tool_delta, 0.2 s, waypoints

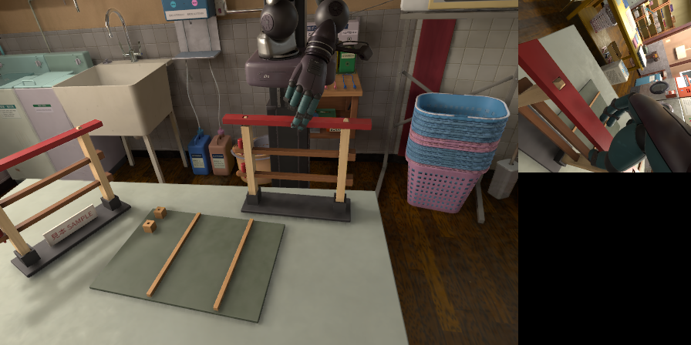R 71 315 692, -38 92 9, -16 3 -99, 46, tips 16 16 124, 22 77 125, 5 76 125, -10 40 67, -21 39 59. Base. Camera 590, -4 55 83, 100 8 0

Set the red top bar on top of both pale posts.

R500500500500500500501t499500500i501501500m501501500r500500500l500500500 B500500500
